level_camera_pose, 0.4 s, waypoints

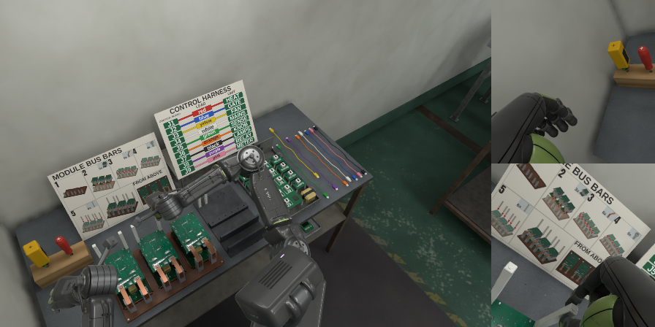R -262 1126 662, -4 100 3, -56 -4 83, 1, tips 15 35 124, 16 57 125, 7 45 63, -10 43 56, -22 42 51. L -376 958 313, 0 100 0, 99 0 -13, 65, tips 15 -6 124, 21 -87 125, 4 -87 125, -13 -87 122, -28 -90 109. Base. Camera 1339, 4 78 63, 100 -5 0
R434782415496600503444496583001t500500500i500500500m500500500r500500500l500500500 L406740328500600500599500487065t500500500i500500500m500500500r500500500l500500500 B500500500

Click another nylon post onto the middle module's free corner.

R434782415496600503444496583012t500492500i499508500m500498504r500498504l500499503 L406740328500600500599500487066l501500500
